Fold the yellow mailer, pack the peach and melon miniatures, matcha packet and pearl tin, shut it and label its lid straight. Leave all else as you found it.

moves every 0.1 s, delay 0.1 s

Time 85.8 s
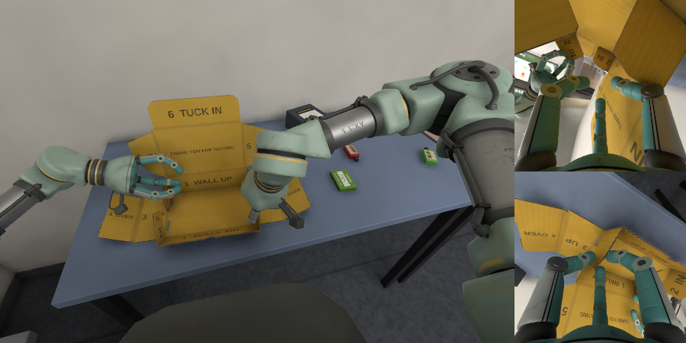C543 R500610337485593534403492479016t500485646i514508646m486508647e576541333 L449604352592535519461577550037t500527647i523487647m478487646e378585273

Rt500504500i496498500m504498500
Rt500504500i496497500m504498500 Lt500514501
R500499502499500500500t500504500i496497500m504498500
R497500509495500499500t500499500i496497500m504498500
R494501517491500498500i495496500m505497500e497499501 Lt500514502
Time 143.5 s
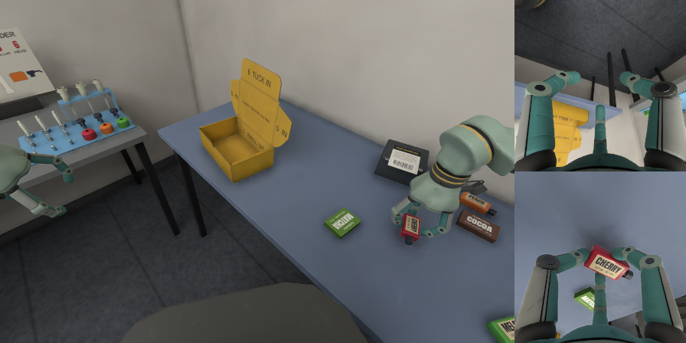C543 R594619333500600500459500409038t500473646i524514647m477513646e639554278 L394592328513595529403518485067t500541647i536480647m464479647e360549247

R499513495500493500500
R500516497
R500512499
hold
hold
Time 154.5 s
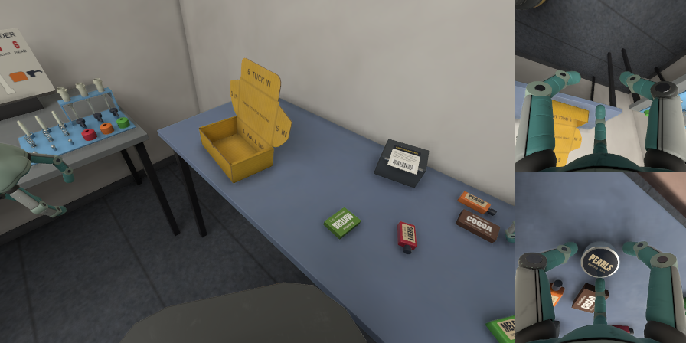C543 R667625324500600500427500431074t500455647i539522647m460523646e644556257 L394592329513595529403518485067t500541647i536480647m464479647e360549247

Rt500505500m504498500
Rt500505500i496498500m504498500
Rt500505500i496498500m504498500
Rt500505500i496498500m504498500
Rt500505500i496498500m504498500
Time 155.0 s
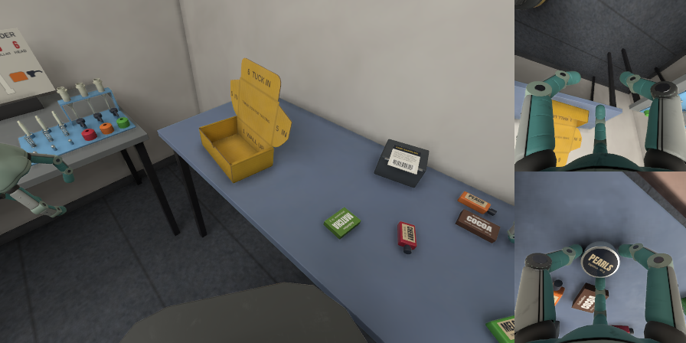C543 R667625324500600500427500431059t500463647i532519646m466520647e644556257 L394592329513595529403518485067t500541647i536480647m464479647e360549247

Rt500505500i496498500m504498500
Rt500501500i501500500m504498500
Ri501500500m504498500
Rt500503499i498498499m502499499
Rt500507498i492495498m505497498
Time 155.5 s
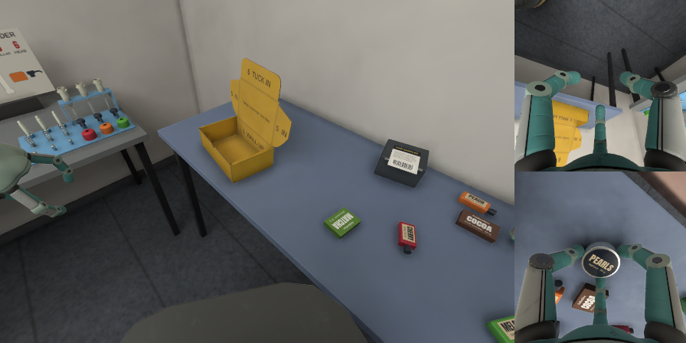C543 R667625324500600500427500431055t500465647i532519646m470518647e644556257 L394592329513595529403518485067t500541647i536480647m464479647e360549247

Rt500511497i488493497m508495497
Ri487492496m510494497
hold
Rm510494497
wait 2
R499477499501500500500
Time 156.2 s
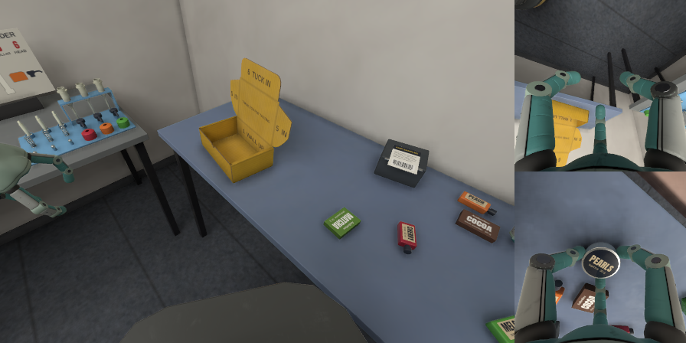C543 R667625324500600500427500431052t500467646i530518646m470517646e644556257 L394592329513595529403518485067t500541647i536480647m464479647e360549247

R499455499503500500500
R498438498506500499500
R497437497509500498500e501498483
R490444498511501498500e501502481
R480454501512502500500
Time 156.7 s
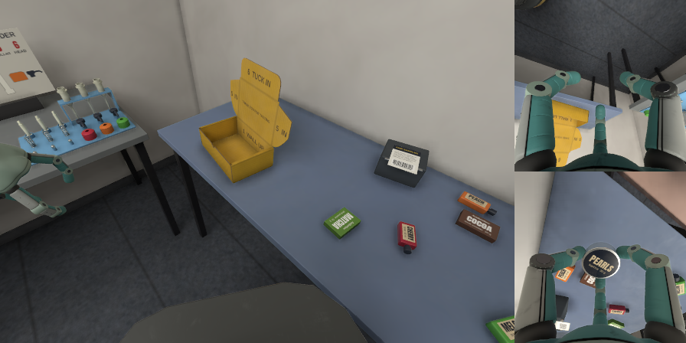C543 R666603324502599510427508432052t500467646i530518646m470517646e645555251 L394592329513595529403518485067t500541647i536480647m464479647e360549247

R466468503511503502500
R454479504510505504500
R444488505510506506500
R440491505510506507500e499515491
R439492506510506507500
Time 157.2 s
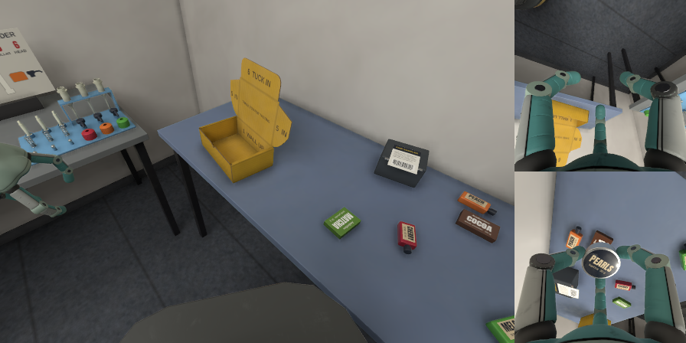C543 R646593326498597526422515439052t500467646i530518646m470517646e645558244 L394592329513595529403518485067t500541647i536480647m464479647e360549248

R442493506509506507500
R460495504506504505500
R479497501
R495498499
hold
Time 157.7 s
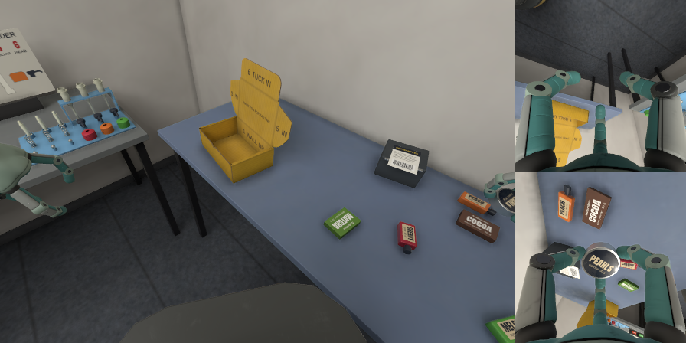C543 R630592328494594534418514445052t500467646i530518646m470517646e645562243 L394592329513595529403518485067t500541647i536480647m464479647e360549248

hold
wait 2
R500499499
R501499499
hold
hold
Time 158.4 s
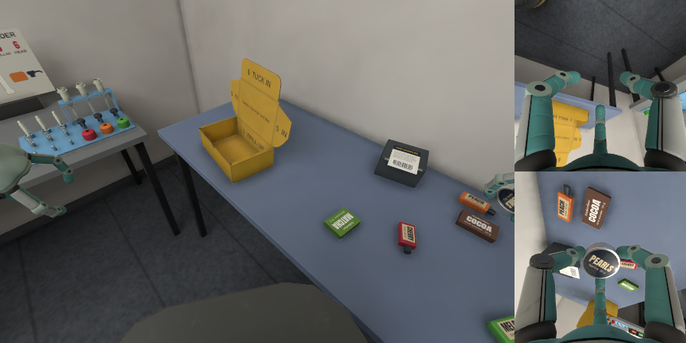C543 R630592328493594534418514445052t500467646i530518646m470517646e645562243 L394592329513595529403518485067t500541647i536480647m464479647e360549248

hold
hold
B502504495
Ri489492496m510495497 B506511487
B512520476
B517527466
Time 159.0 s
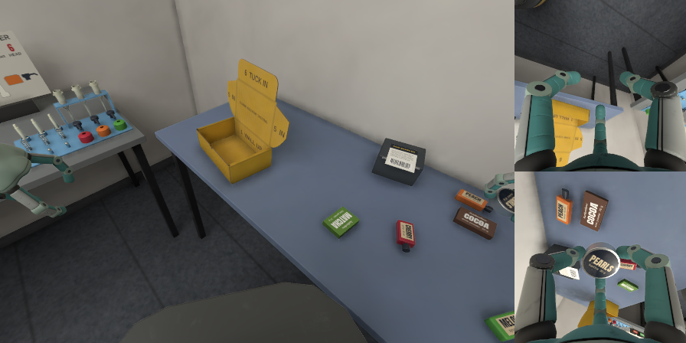C543 R629593328493594534418514445052t500467646i530518646m470517646e643562244 L393592329512595529403517485067t500541647i536480647m464479647e358549248

B521535457
B525541449
B530547441
B533551434
B536555429
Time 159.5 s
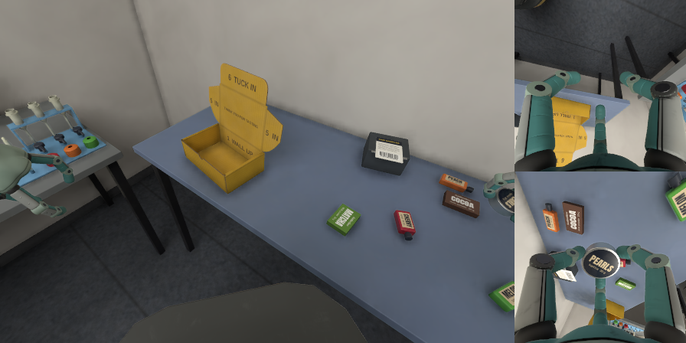C543 R630592328493594534418514445052t500467646i530518646m471517646e644562244 L393592329513595529403518485067t500541647i536480647m464479647e359549248

B538558425
B540561423
B541562421
B541561421
B540560422
